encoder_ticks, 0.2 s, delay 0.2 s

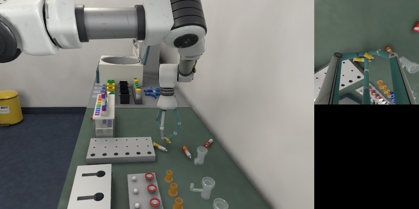R joints 16 100 -53 84 -80 61 -43, 285 -658 38, -13 -4 -99, -87 -48 14, 14, tips 0 -12 198, 12 6 199, -12 6 199. Torso joints 401. Base. Camera -460 -444 541, 89 -19 -40, -18 -98 8
2230,3182,1449,2999,1142,2746,1560,14,0,-12,198,12,6,199,-12,6,199,401,0,0,2048

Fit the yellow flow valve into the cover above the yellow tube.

2298,3133,1449,2881,1429,2881,1197,0,0,-3,195,-5,-2,191,5,-2,191,401,0,0,2048
